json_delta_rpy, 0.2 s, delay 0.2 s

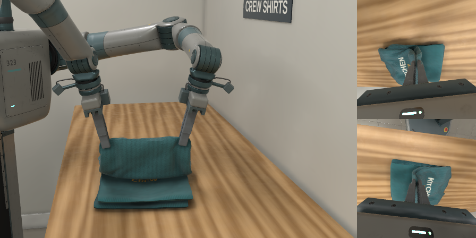R 430 -17 167, 7 26 -96, -50 85 19, 7. L 626 100 167, -29 5 -96, 50 -85 -19, 7. Base. Camera 1129 -1052 564, -40 88 -26, 91 41 0

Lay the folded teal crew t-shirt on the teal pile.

{"right": {"position": {"x": 8.3, "y": -14.7, "z": -15.4}, "rotation": {"roll": 0.7, "pitch": 0.4, "yaw": -0.4}, "grip": 0.05}, "left": {"position": {"x": 8.8, "y": -14.7, "z": -15.0}, "rotation": {"roll": 0.8, "pitch": 0.6, "yaw": -0.4}}}
